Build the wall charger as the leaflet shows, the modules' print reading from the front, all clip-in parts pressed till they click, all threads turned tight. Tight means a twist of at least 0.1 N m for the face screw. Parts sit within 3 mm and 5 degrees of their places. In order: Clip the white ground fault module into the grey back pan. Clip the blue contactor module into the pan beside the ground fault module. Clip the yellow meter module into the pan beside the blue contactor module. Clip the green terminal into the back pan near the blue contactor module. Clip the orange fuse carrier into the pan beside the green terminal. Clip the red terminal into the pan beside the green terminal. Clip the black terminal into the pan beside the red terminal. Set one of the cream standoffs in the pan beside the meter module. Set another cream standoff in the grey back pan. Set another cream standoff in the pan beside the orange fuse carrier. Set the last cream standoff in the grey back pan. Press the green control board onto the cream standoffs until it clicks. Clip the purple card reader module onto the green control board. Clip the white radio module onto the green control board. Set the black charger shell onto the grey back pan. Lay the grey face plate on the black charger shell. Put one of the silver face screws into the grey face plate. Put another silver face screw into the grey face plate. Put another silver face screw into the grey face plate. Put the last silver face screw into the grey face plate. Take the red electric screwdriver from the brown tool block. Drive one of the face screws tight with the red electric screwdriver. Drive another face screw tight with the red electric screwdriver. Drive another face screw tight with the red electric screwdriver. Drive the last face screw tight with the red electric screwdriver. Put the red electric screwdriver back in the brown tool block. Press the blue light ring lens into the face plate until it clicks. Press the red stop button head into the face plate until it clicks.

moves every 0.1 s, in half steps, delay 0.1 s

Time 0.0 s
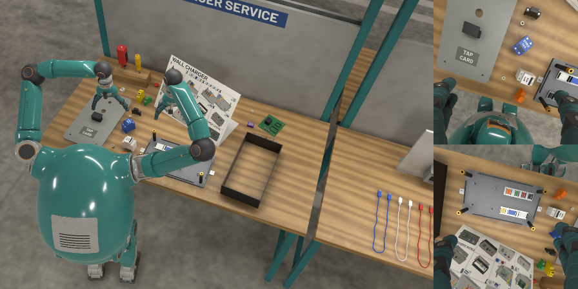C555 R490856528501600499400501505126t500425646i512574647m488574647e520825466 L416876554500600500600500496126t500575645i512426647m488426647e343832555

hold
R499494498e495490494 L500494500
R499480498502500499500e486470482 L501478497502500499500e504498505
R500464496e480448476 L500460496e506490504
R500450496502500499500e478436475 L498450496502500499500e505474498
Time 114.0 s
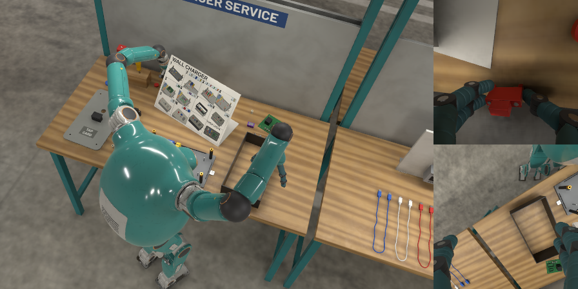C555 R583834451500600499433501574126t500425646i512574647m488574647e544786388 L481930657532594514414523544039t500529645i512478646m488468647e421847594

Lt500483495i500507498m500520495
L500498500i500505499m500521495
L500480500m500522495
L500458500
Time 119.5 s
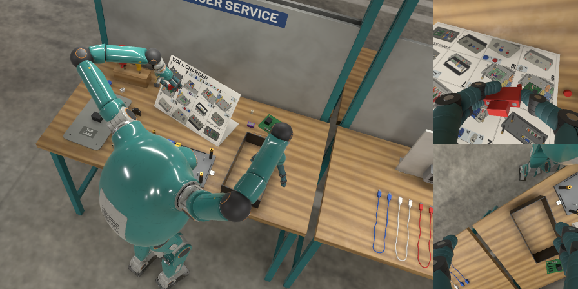C555 R583834451500600499432501574126t500425646i512574647m488574647e544786388 L482883597532594513413523544034t500527645i512486643m488467647e391821573

B461498540
B451497551
B446497555
Lt500485496m500523494 B448497554
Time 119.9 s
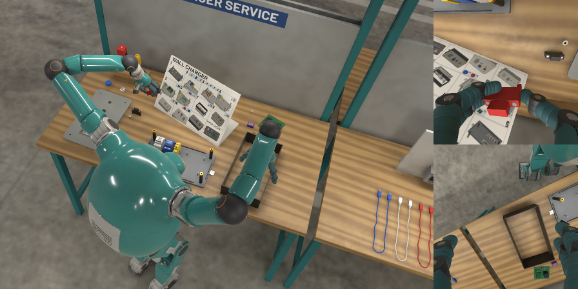C555 R571834452500600499424501564126t500425646i512574647m488574647e542786385 L452883584530594517408523533034t500527645i512486643m488467647e369821552

B456497546
B469498533
B485499516
hold
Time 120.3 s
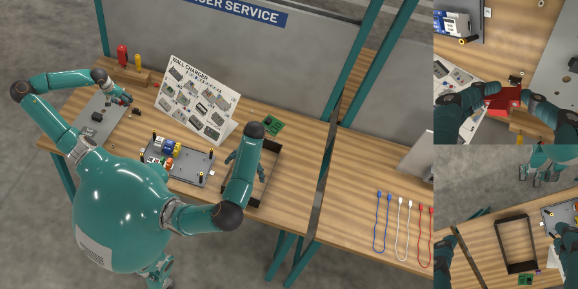C555 R560834450501600499416501554126t500425646i512574647m488574647e539786381 L425883566528594521405524521034t500527645i512486643m488467647e345821522

hold
hold
hold
hold
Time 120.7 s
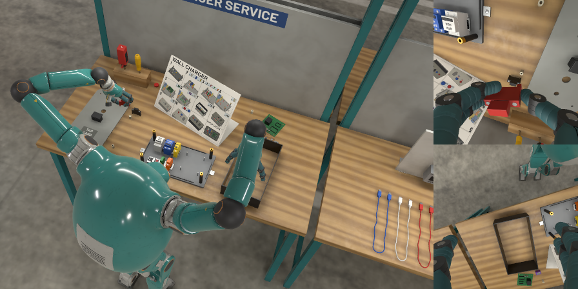C555 R561834452500600499416501555126t500425646i512574647m488574647e539786381 L427883568528594521405523521034t500527645i512486643m488467647e344821521

hold
hold
hold
hold
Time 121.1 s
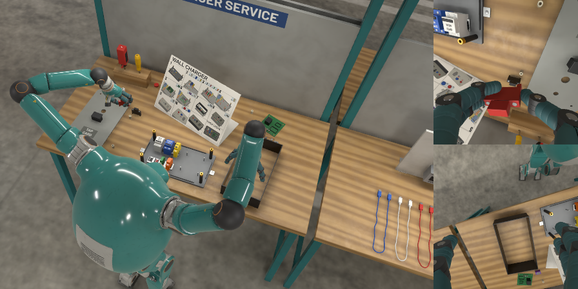C555 R561834452500600499416501554126t500425646i512574647m488574647e539786381 L426883568528594521405523521034t500527645i512486643m488467647e344821521

L510516503
L524534507
L540558513
L550576519503500500500
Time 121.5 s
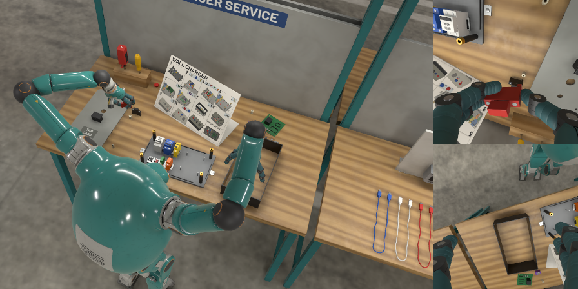C555 R561834451500600499416501554126t500425646i512574647m488574647e539786381 L430888569528594521405523521034t500527645i512486643m488467647e345826525

L558586519
L560584518503500500500
L560586518503500500500
L559586517503500500500
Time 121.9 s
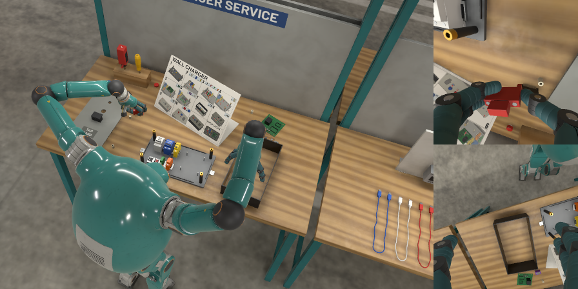C555 R561834452500600499416501554126t500425646i512574647m488574647e539786381 L442907573528594522405523521034t500527645i512486643m488467647e353847539

L550580516
L540570513
L523552506
L509534501e508514503
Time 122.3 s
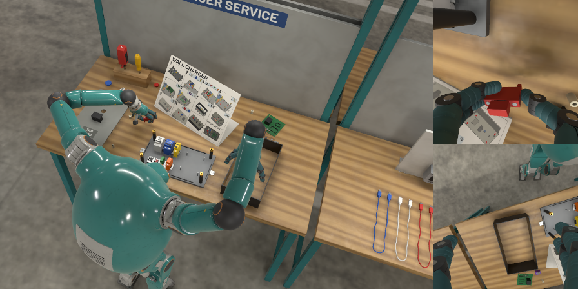C555 R561834452500600499416501554126t500425646i512574647m488574647e539786381 L452924576528593523405523522034t500527645i512486643m488467647e363864545

L500516500
hold
R500500500
hold
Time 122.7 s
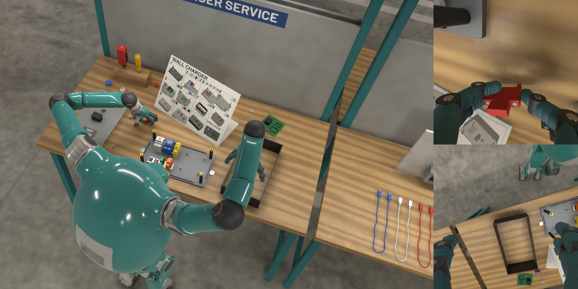C555 R561834452500600499416501555126t500425646i512574647m488574647e539786381 L453927576528593523405523522034t500527645i512486643m488467647e365866546

L500500500
L500504500
L500510500
L500512500
L500512500
L500512500
